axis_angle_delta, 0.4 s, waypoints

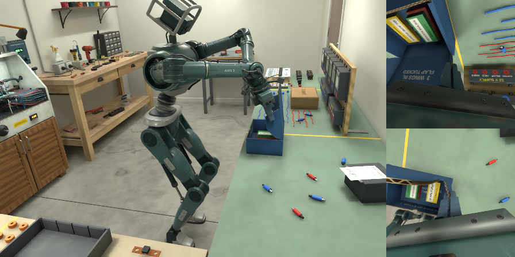R 542 -301 176, 33 9 -94, 42 -91 6, 2. L 534 -53 143, 59 -23 -77, 42 91 5, 2. Base. Camera 610 -1419 607, -31 87 -39, 95 31 -8

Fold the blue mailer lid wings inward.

right position: -2.1 2.2 -1.2; rotation: 0.20 -0.38 -0.90 29.7; gripper: 0.0
left position: -1.7 -2.8 -1.4; rotation: -0.19 -0.35 0.92 29.9; gripper: 0.0
base: 0.0 0.0 0.0
